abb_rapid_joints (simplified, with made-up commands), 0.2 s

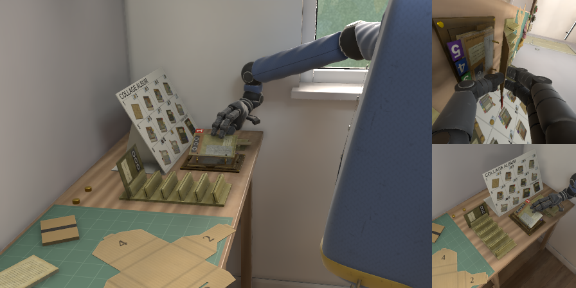R joints 79 60 -102 59 -65 80 -7, 779 -504 85, -2 96 -27, -19 26 95, 0, tips 0 -10 176, 15 9 178, -15 9 178. Torso joints 672. Base. Camera -86 861 654, 51 -79 -35, -85 -53 -2
MoveAbsJ [78.9,59.7,-101.9,59.5,-65.3,79.8,-7.4], v10, fine, tool0;
g_MoveTo 0.0;
Set_thumb [0.0,-10.1,175.8];
Set_index [15.2,9.4,178.0];
Set_middle [-15.2,9.2,177.7];
Set_torso [672.2];
Set_base [0.0,0.0,0.0];

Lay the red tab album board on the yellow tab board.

MoveAbsJ [77.3,59.9,-99.7,59.3,-65.7,78.7,-6.2], v50, fine, tool0;
Set_thumb [0.0,0.0,171.0];
Set_index [15.2,0.4,173.8];
Set_middle [-15.2,0.3,173.7];
